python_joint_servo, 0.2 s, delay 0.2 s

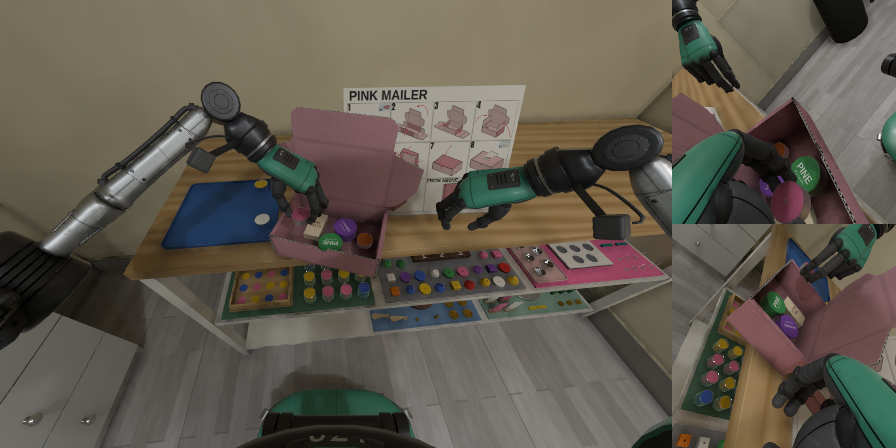R joints 21 58 -1 121 86 -82 -46, 434 -247 107, 20 -5 -98, 25 97 0, 31, tips 15 24 124, 24 70 126, 7 70 126, -10 40 66, -22 39 60. L joints 65 38 -49 100 95 -88 -48, 456 72 111, 1 0 -100, 20 98 0, 30, tips 15 -24 124, 24 -68 125, 6 -68 125, -10 -42 56, -22 -42 51. Torso joints 241. Base. Head 0 41. Camera 139 0 440, 66 0 -75, 0 -100 0
right.servo_j([0.363, 1.009, -0.025, 2.117, 1.509, -1.440, -0.808])
right.gripper.move(0.031)
right.move_thumb(0.015, 0.024, 0.124)
right.move_index(0.024, 0.070, 0.126)
right.move_middle(0.007, 0.070, 0.126)
right.move_ring(-0.010, 0.040, 0.066)
right.move_little(-0.022, 0.039, 0.060)
left.servo_j([1.135, 0.658, -0.851, 1.741, 1.664, -1.540, -0.843])
left.gripper.move(0.030)
left.move_thumb(0.015, -0.024, 0.124)
left.move_index(0.024, -0.068, 0.125)
left.move_middle(0.006, -0.068, 0.125)
left.move_ring(-0.010, -0.042, 0.056)
left.move_little(-0.022, -0.042, 0.051)
torso.move(0.241)
base.move(0.000, 0.000, 0.000)
head.move(0.001, 0.719)

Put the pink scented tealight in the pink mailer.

right.servo_j([0.365, 1.009, -0.026, 2.118, 1.508, -1.440, -0.806])
right.move_index(0.024, 0.071, 0.126)
right.move_little(-0.021, 0.039, 0.060)
left.servo_j([1.096, 0.526, -0.940, 1.704, 1.564, -1.471, -0.851])
left.gripper.move(0.015)
left.move_thumb(0.016, -0.040, 0.120)
left.move_index(0.023, -0.060, 0.123)
left.move_middle(0.006, -0.062, 0.123)
left.move_little(-0.021, -0.041, 0.051)
head.move(-0.002, 0.719)
